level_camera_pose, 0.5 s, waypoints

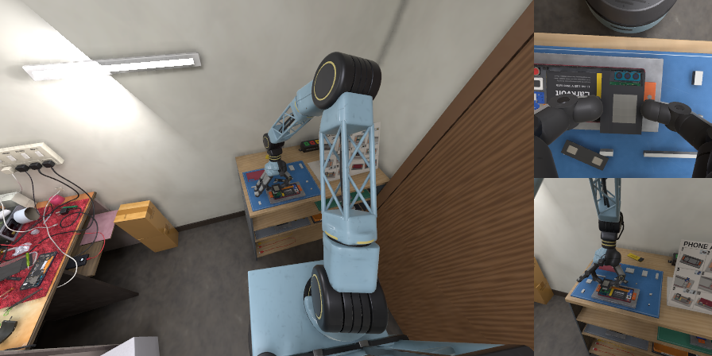R 57 784 609, 9 94 -32, -96 0 -27, 38, tips 0 -33 158, 30 118 163, 0 29 160, -30 114 166. Camera 852, 0 75 66, 100 0 0
R514696402509594468404500473038t500500500i500500500m500500500r500500500

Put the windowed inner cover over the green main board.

R514702402509594467404499473023t500502499m500497499
